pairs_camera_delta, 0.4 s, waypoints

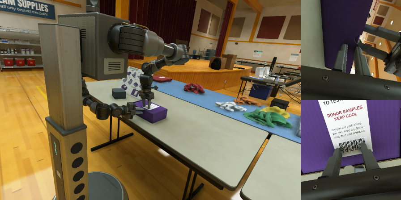R -29 47 1150, -1 90 43, 73 30 -62, 40. L -65 79 1114, 78 6 62, 25 -94 -23, 16. Base. Camera 1319, 11 -94 -33

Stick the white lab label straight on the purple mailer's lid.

R: position x=+36 y=-46 z=-38 rotation rx=-0.3 ry=+0.1 rz=+0.2 | L: position x=-44 y=-55 z=-9 rotation rx=-0.1 ry=+0.1 rz=+0.1 grip=+14 | base forward=+0 left=+0 turn_left=+0.0
